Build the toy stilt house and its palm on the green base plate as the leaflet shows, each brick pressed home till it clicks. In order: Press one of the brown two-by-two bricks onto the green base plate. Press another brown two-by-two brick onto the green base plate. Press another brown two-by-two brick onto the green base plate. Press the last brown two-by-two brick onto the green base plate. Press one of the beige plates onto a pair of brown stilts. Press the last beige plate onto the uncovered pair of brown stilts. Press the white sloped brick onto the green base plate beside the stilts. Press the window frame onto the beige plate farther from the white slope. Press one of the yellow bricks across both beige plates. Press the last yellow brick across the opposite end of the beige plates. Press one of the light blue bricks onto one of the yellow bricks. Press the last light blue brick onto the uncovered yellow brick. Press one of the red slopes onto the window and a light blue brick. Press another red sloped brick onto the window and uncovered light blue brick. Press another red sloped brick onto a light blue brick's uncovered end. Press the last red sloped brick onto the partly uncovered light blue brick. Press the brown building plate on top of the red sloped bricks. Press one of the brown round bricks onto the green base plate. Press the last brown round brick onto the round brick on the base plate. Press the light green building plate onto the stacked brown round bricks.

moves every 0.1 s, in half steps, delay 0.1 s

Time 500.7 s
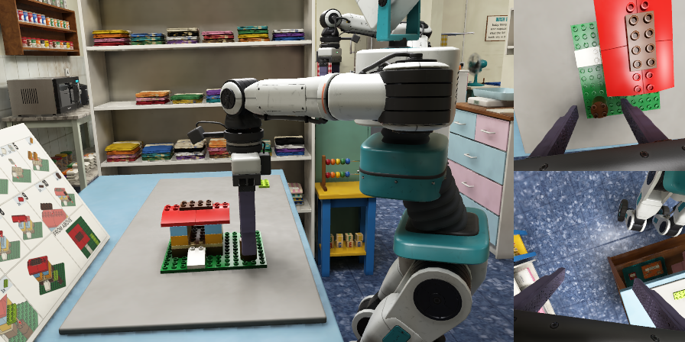C515 R559539634500600500460500408128e632487641 L496583435500600500490500600080e553514386

L501430538
L501440566
L503464591
L504486603501502499500
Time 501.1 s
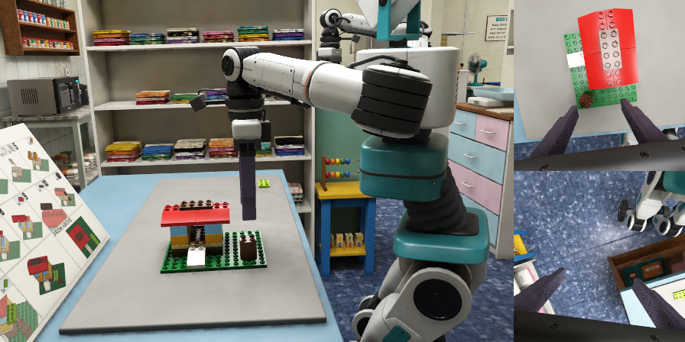C515 R559539634500600500460500408128e632487641 L496570445499600500490500600080e546515388

L505498607
L505504607
L505508607500502500500e394516569
L505510607e401510579
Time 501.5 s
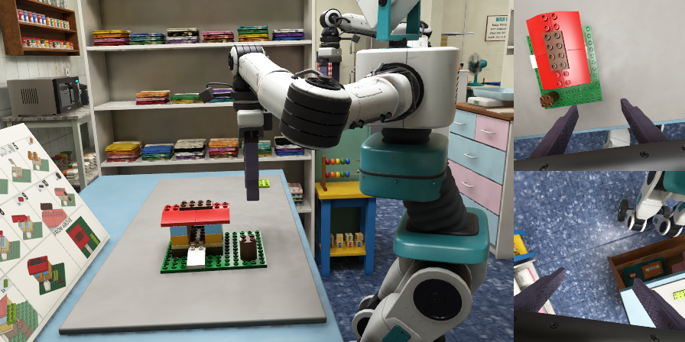C515 R559539634500600500460500408128e632487641 L497570469500600500491500600080e523520398

L504512606e411510586
L504512606e419512595
L504510606e429510599
L504510606
